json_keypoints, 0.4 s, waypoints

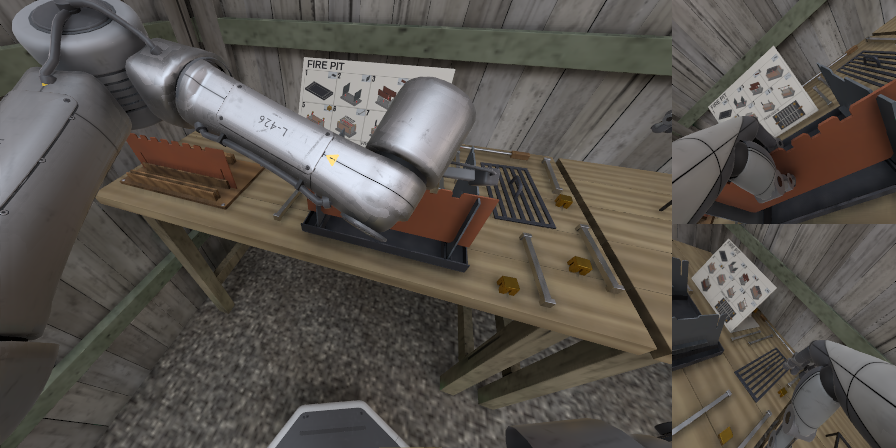R 403 -542 265, 0 0 -100, 100 0 0, 104, tips 9 -10 133, 25 112 135, 7 113 135, -11 113 131. L 473 -130 127, 12 4 -99, -97 20 -11, 2, tips 17 -40 134, 28 -56 136, 7 -61 136, -11 -77 133. Base. Camera 134 -9 425, 69 -5 -72, -7 -100 0
{"right": {"points": [402.8, -542.0, 384.6, 340.7, -541.7, 264.7, 464.4, -541.8, 264.5], "thumb": [8.8, -10.0, 133.1], "index": [24.9, 112.3, 134.9], "middle": [6.5, 112.7, 135.3], "ring": [-11.4, 113.1, 131.3]}, "left": {"points": [458.5, -135.0, 246.4, 462.4, -127.8, 126.1, 483.7, -132.1, 128.6], "thumb": [16.9, -40.5, 133.8], "index": [27.5, -56.3, 135.9], "middle": [7.1, -60.8, 136.0], "ring": [-10.9, -76.6, 133.0]}, "base": [0.0, 0.0, 0.000]}

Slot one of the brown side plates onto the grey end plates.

{"right": {"points": [402.5, -542.0, 384.9, 340.6, -541.9, 264.9, 464.3, -541.9, 264.8]}, "left": {"points": [458.5, -134.9, 246.3, 450.0, -125.2, 124.6, 496.1, -134.4, 129.9], "thumb": [14.5, -27.2, 134.7], "index": [26.9, -73.3, 136.0], "middle": [7.1, -72.5, 135.9], "ring": [-11.0, -86.5, 131.8]}, "base": [0.1, 0.1, 0.001]}
